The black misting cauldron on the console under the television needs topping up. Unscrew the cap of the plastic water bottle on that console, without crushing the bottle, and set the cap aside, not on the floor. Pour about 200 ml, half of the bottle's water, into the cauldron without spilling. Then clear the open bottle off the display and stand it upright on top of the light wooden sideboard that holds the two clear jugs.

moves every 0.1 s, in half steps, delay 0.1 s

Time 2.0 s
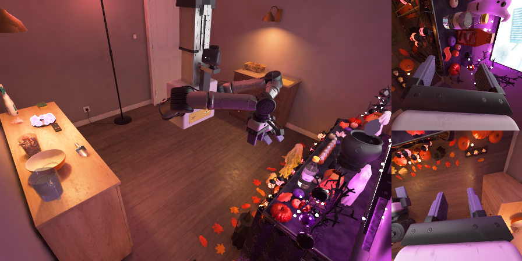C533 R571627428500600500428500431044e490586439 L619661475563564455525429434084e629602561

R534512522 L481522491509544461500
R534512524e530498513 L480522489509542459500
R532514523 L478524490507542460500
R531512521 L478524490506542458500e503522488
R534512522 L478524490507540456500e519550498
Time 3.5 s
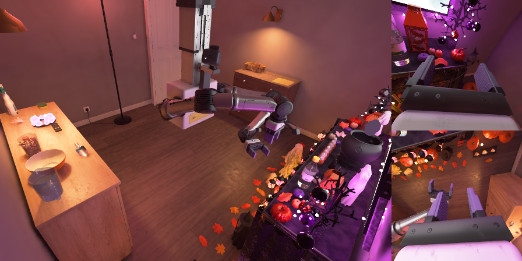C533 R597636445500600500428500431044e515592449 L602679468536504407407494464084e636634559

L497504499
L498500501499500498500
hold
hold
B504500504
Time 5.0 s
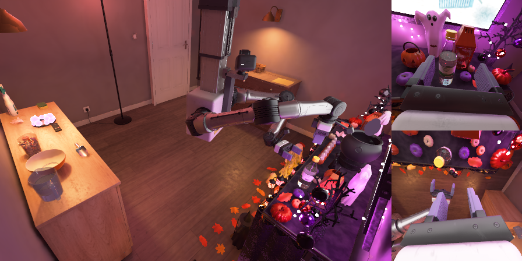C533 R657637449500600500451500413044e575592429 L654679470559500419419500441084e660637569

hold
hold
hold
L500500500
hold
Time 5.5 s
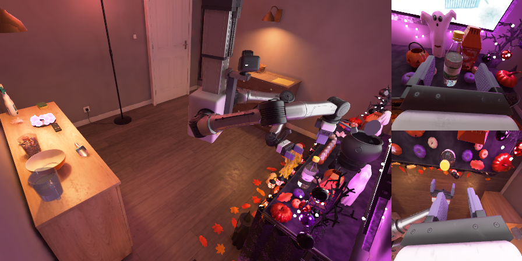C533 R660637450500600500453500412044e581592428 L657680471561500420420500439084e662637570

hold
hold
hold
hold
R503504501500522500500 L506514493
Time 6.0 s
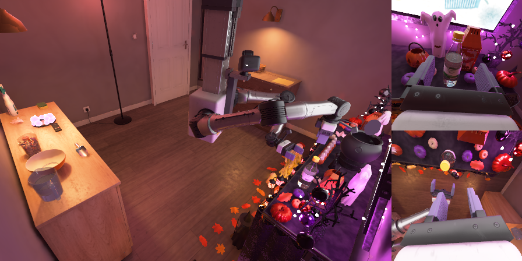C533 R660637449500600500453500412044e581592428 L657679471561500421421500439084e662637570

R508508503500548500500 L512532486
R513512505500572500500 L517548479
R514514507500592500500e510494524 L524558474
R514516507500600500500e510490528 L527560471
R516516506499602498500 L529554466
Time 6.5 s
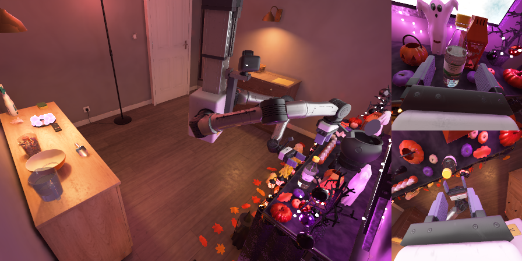C533 R663640451500600500410500455044e583591431 L662691466561500420420500439084e661644565

R516516506500602500500 L534542457
R516516506500604500500e513510516 L538528453e491514460
R516518506500604500500e514514512 L537516454e492504462
R516518506499602498500e514518507 L532506458501500502496
R514518507499602498500e511514506 L524502470
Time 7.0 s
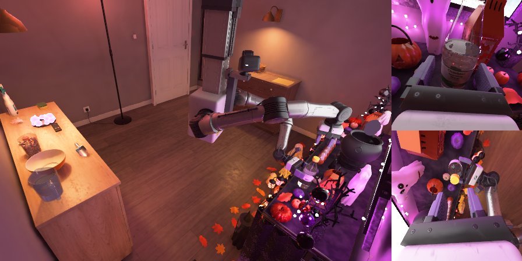C533 R668644452500600500413500550044e587592437 L671699454561500420420500439084e659651555

R511520506500602500500e511516504 L517502479500500500496
R509520505500604500500e509514505 L509502490
R508522503500604500500e508514503
R508522503500602500500e506512504 L500498500500500500496
R505522502500602500500e506512499
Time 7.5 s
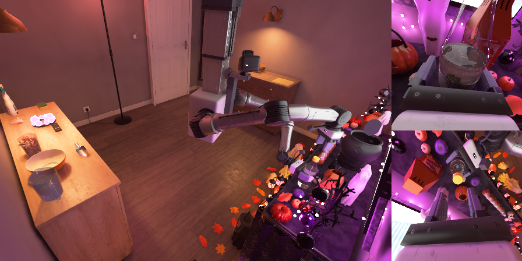C533 R670650454500600500493500600044e590597438 L674700450561500420420500439080e658651551

R503522501499602498500e504508500 L500500500500500500496
R503524501499602498500e503510497 L500500500500500500496
R501524502500602500500e504510498
R500524500500604500500e504512494 L500500500500500500496
R500522500500604500500e503510497 L500500500
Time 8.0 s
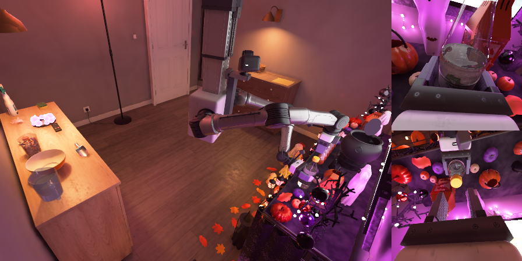C533 R671656454500600500578500562044e591599438 L674700450560500420420500440068e658651551

R500522500500604500500e501512493 L500500500500500500496
R500524500500602500500e503508497
R502524499500602500500e502512495 L501500502500500500496
R501520502500602500500e501510497
R500516500500600500500e500500504 L501500502502500499496
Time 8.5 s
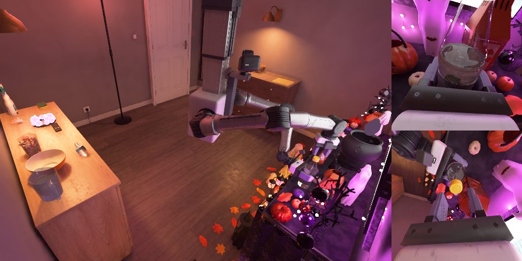C533 R671663454500600500595500469044e592603437 L674700450560500420420499440062e658651551

R500512500499582498500
R500508500499558498500 L500500500500500500496
R500504500500532500500 L500500500500500500505
hold
hold
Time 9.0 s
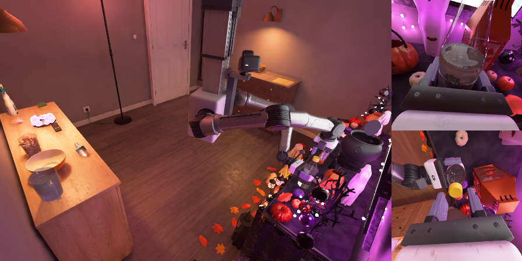C533 R671665454500600500564500423044e593602438 L674700450560500420420500440060e658651552

hold
R500516500
R498530501
R498530501
R500520500
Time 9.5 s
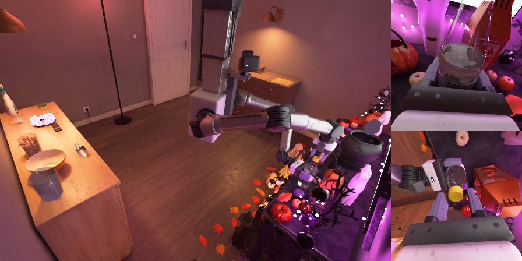C533 R671669454500600500564500423044e593603438 L674700450560500420420500440060e658651552

hold
R500504500
R500500500500500500494
hold
hold
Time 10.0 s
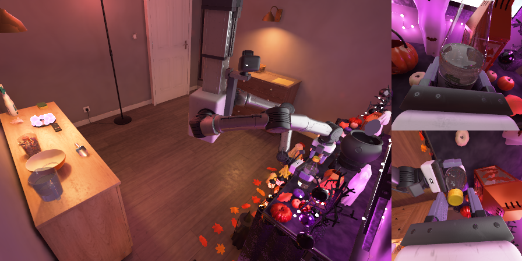C533 R671671454500600500564500423044e593605437 L674700450560500420420500440060e658651552

hold
R500500500500500500494
hold
R500502500500500500494
hold
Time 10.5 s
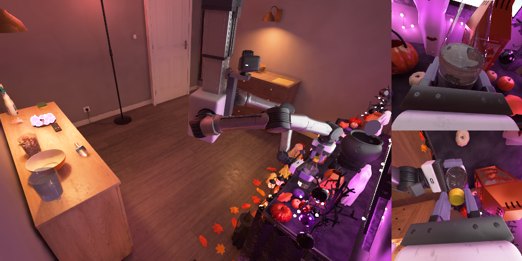C533 R671671454500600500564500423031e593604437 L674700450560501420420500440060e658651551

R500502500500500500494
hold
hold
R502500499500482500500
R502500499500462500500
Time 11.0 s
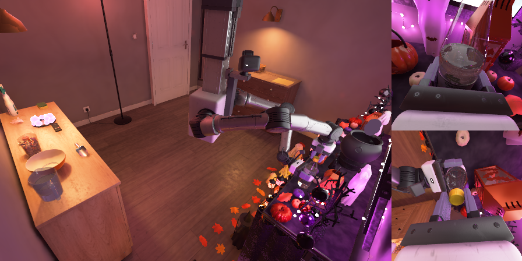C533 R671671454500600500565500424031e593604437 L674700450561501420420500439060e658651552

R500500500500430500500
R500500500500404500500
R500500500500396500500
R500500500500396500500
R499500498500398500500 L500500500
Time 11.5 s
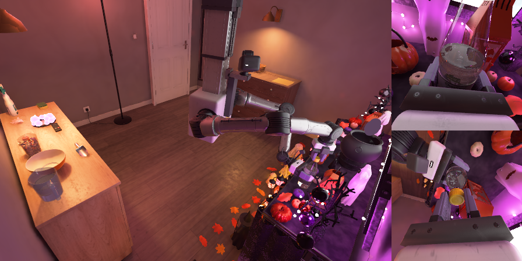C533 R671671454500600500599500489031e593607434 L674700450561500420420500439060e658651551

R499498498498398501500
R500498500498398501500
R502498499498398501500
R501498497498398501500e501508497
R501498497498400501500
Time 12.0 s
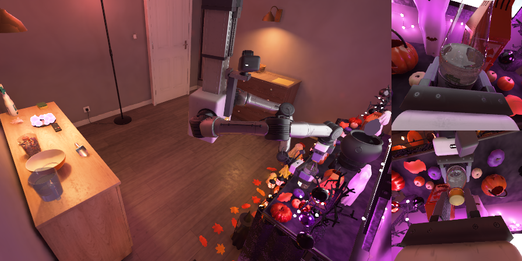C533 R671671454500600501565499576031e593612431 L674700450560500420420500440060e658651552

R499498498498398501500
R499498498498398501500
R501498497497398499500
R501498497497398499500
R501498497497398499500
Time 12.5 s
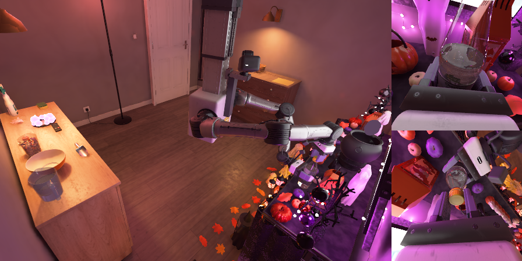C533 R671671454500600501484499599031e593615429 L674700450560500420420500440060e658651551

R501498497497400499500
R501498497497400499500
R501498497497398499500e499502498
R501498497497398499500
R501498497499398498500
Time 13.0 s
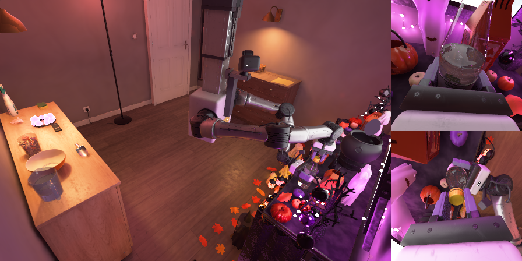C533 R671671454499600501406499534031e594618428 L674700450560500420420500440060e658651551

R501498497499398498500
R502498499499398498500
R502498499499398498500
R502498499499398498500
R502498499499398498500
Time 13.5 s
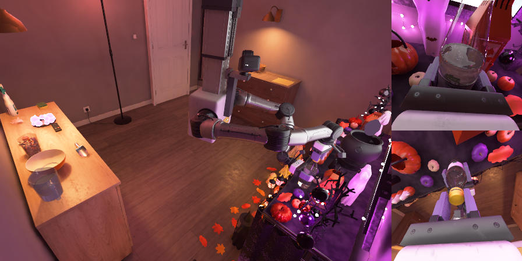C533 R671670454499600500419499441031e594621428 L674700450560500420420500440060e658651551

R502498499499398498500
R502500499500398500500e500502500
R500500500500406500500
R500494500500442500500
R500490500
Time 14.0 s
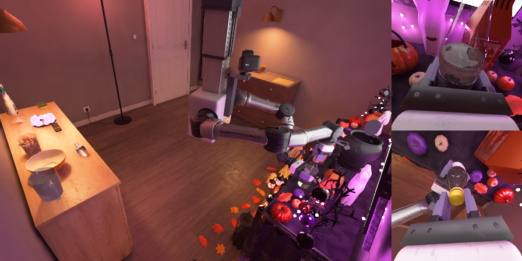C533 R671670454500600500496500400031e594622427 L674700450560501420420500440060e658651551

hold
R501496502500500500500
hold
hold
R500480500
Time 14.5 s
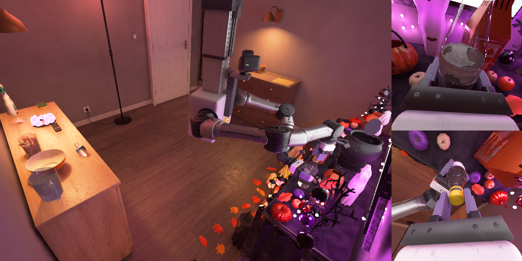C533 R671669454500600500500500400031e594622427 L674700450560500420420500440060e658651551

R498456501 L500498500
R492436497 L500488500
R483426492 L500472500
R469420485 L502448499
R457424477 L502430499
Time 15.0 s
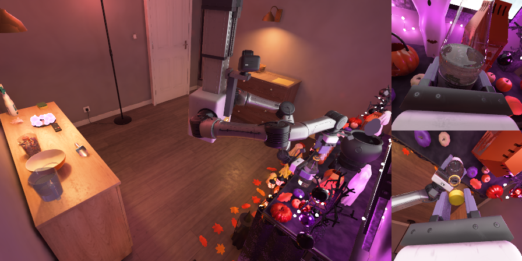C533 R668654453500600500500500400031e592615427 L674696450560501420420500440060e658649552

R447444473 L502416499e507440512
R442468473e453474451 L506412504e505436517
R451500478 L514412513e506440528
R469524483 L528416525e505440541
R489548496501510502500 L546432541496500502500e505454557
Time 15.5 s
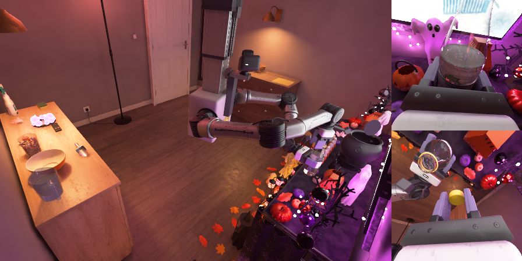C533 R655645446500600500500500400031e581607415 L676673452560500420420500440060e660634558

R508554508500520500500 L558444553495500504500e504468570
R517560514500528500500 L566450556494500507500e502474571
R520572515500532500500 L571458554491502510500
R520576515500534500500 L578468549488504514500
R520576515500534500500 L585480546488506518500
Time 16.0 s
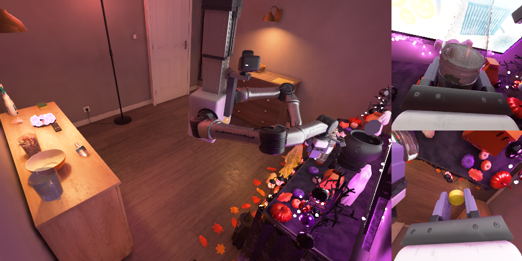C533 R657662449500600500477500403031e583614414 L693660466560500420420491441060e661626575

R522576515500534500500 L587486541487508521500
R522578515499532498500 L589490535485508522500
R522586515499532498500 L590494533485508522500
R522588516500530500500 L588496532485508522500
R518574512500522500500 L571498528487506521500
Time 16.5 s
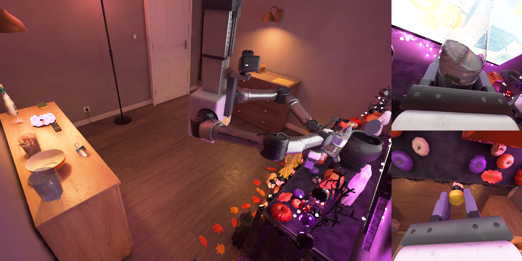C533 R663684453500600500447500415031e589626418 L717657476553501415420468450060e661636588

R513556510499512498500 L555498522488504518500e496568500
R509546507499508498500 L545496513489504516500
R511550506500506500500 L545498513489504516500
R516570506500504500500 L551498522485502522500
R517586510 L552496523481502528500
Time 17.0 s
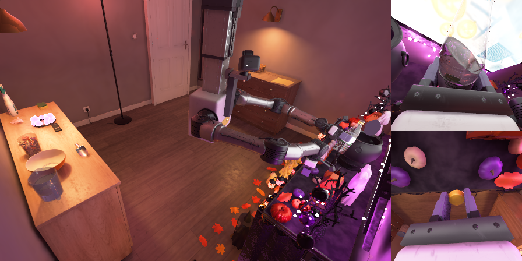C533 R667701456500600500438500421031e593636423 L732657481549501413425449458060e659657586

R513582510 L538492518480502530500
R509568505 L524490511481500532500
R504550500 L519490509481498532500
R500536500 L517492508481498532500
R500522500 L513492505483500531500
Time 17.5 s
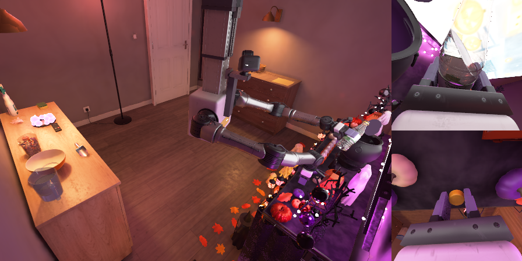C533 R669719457500600500438500421031e596648430 L741656486548500412444423470060e658663581

R502514499500500500515 L510494502483500531500
L504494500484500529500
L500494500488500523500
L497494499492500517500
L500496500494500511500
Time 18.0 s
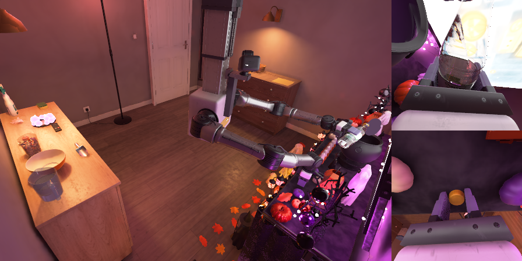C533 R669722457500600500438500421038e596650431 L742655486548500412466408481060e659661581

L500496500496500506500
L500498500
hold
R500500500
hold
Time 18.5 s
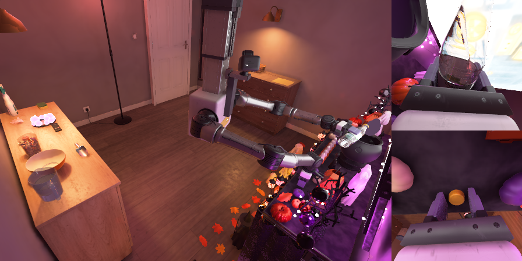C533 R669722457500600500438500421046e596650431 L742654486548500412470406483060e659660581

hold
hold
hold
hold
hold
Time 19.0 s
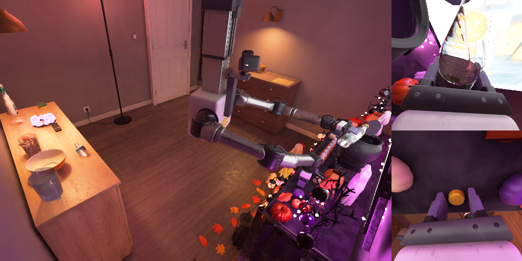C533 R669722457500600500438500421046e596650431 L742654486548500412470406483060e659660581

hold
R502478499 L499494498491500515500
R502452499 L497490497483500527500
R502428499e495450485 L497486497485500526500
R501416502e496444486 L499488498488500523500
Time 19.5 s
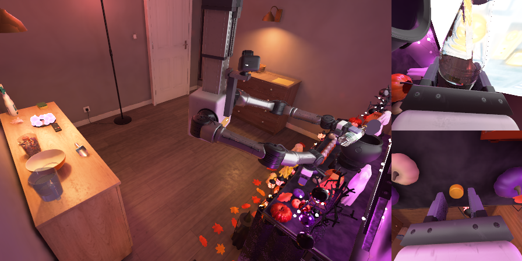C533 R669715457500600500438500421046e596647429 L741653486548500412482402491060e659659582

R499408503e495444485 L500492500491500515500
R495408504e489444485 L500496500496500506500
R490410502 L500498500499500503500
R481412502 L502498499499500503500
R462422493 L502496499
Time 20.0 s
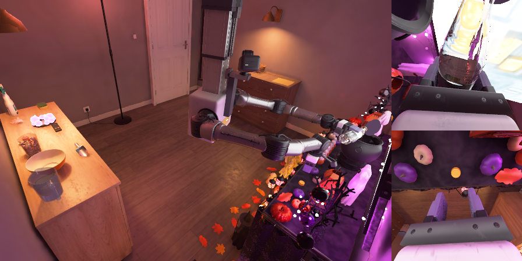C533 R667690458500600500438500421046e594632425 L741652486548500412492400495060e659657583

R442436482 L499496498499500503500
R428450475 L499498498499500503500
R423460472 L500498500499500503500
R420466471 L503498501499500503500
R419470470 L503496501499500503500
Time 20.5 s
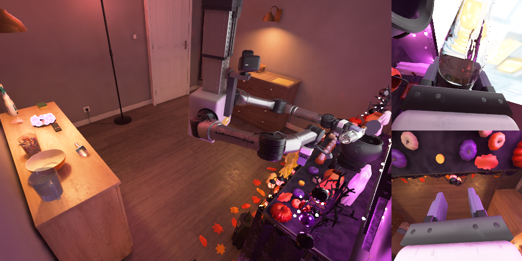C533 R650675452500600500438500421046e582620411 L741652486548500412494400496060e660657583

R417474469e430476443
R416476467e429480448 L500498500499500503500
R417478469e427482451 L500498500497500503500
R417478469e425486454 L500496500
R417478469e423488457 L502496499499500503500
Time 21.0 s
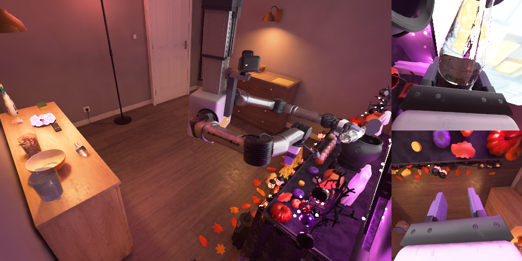C533 R627668444501600500438500421046e563614396 L741652486548500412496400498060e660656583

R417478469 L502496499499500503500
R426480471 L500498500499500503500
R438484477 L500496500
R453488483 L503496501497500503500
R468492488 L503496501
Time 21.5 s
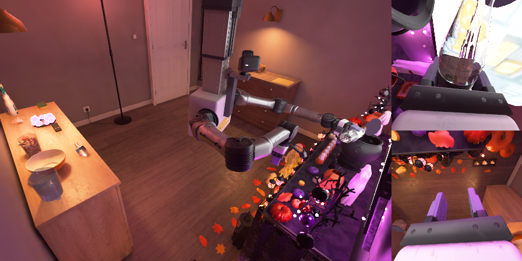C533 R607662437500600500438500421046e544612387 L741651486548500412498400499060e660656583

R484496494
L500496500499500503500
R502500499
L502496499499500503500
hold
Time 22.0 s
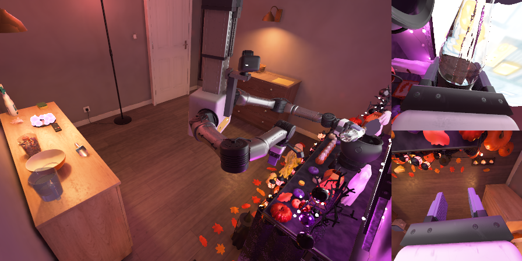C533 R604661435500600500438500421046e539612385 L741651486548500412501400500060e660655583

R500500500 L500496500499500503500
hold
L503496501498500501500
L502498499497500503500
L500498500
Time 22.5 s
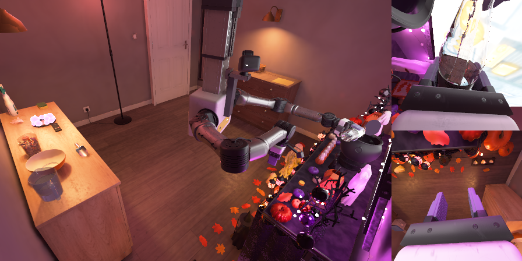C533 R604661436500600500438500421046e539613385 L741650486548500412503400501060e660655583

L500496500499500503500
hold
L502498499499500503500
L500500500500500500500
L500508500507500486500
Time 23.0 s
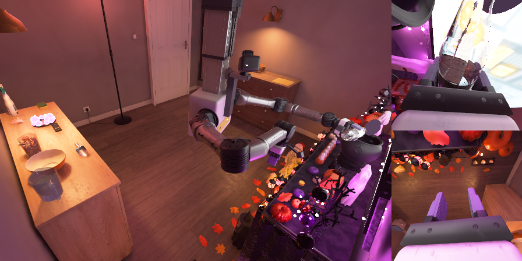C533 R604661435500600500438500421046e539613385 L741650486548500412505400503060e660654583

L498516501514500472500
L497518499518500466500
L502512499518500466500
L505510502519500468500
L503510503519500468500
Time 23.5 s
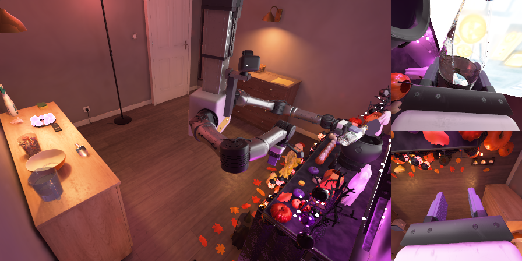C533 R604661435500600500438500421046e539613385 L741653486548500412482402490060e659659582

L496506506518500466500
L483500512516500467500
L461498521516500467500
L438498529518500466500
L418502533521500467500
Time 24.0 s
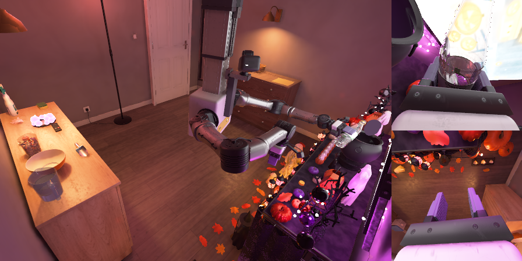C533 R604661435500600500438500421046e539613385 L737654489548499412452416474060e658661588

L404502535519502468500
L402504536518502466500
L403508533518502466500
L404510531519502468500
L405512528519500468500
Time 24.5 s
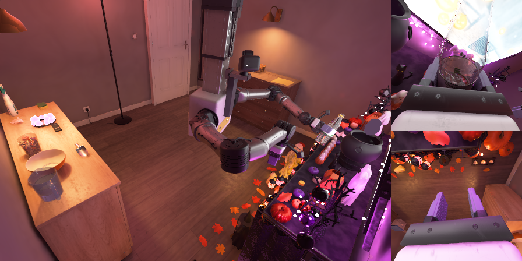C533 R604661435500600500438500421046e539613385 L710656499548499412426445460060e655643611

L406514523519500468500
L408514518519500468500
L416514512518500466500
L428514509518502466500
L443510505520502465500
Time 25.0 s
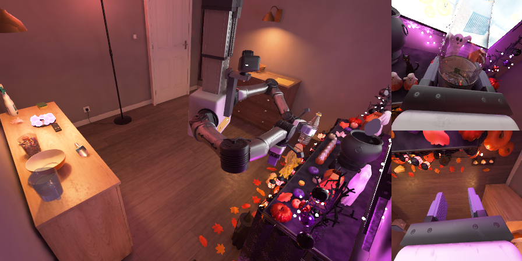C533 R604661435500600500438500421046e539613385 L685660505548500412414479453060e650634621

L460506502519500468500
L478504501511500480500
hold
hold
hold
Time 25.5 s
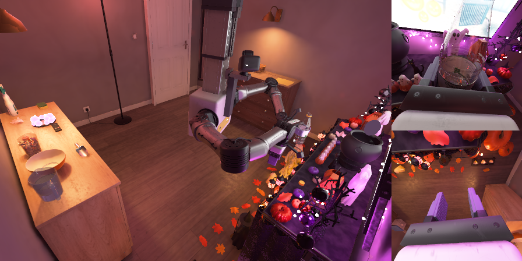C533 R604661435500600500438500421046e539613385 L678662506548500412412500452060e649632622

hold
hold
hold
hold
hold
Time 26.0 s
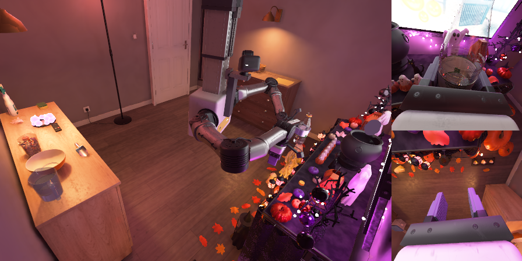C533 R604661435500600500438500421046e539613385 L678662506548500412412500452060e649632622

hold
hold
hold
hold
hold
